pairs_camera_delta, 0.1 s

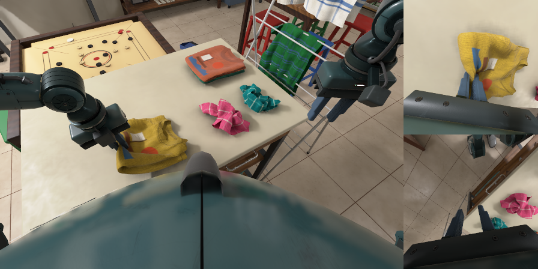R 275 -45 423, 0 57 82, -100 -7 5, 34. L -218 31 502, 11 52 85, 86 -47 18, 8. Base. Head 0 55. Camera 1274, 0 -57 -82

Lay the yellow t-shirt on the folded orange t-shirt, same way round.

R: position x=+0 y=+0 z=+0 | L: position x=+7 y=-15 z=-16 rotation rx=+0.3 ry=+0.5 rz=-0.3 grip=-7 | base forward=+0 left=+0 turn_left=+0.0
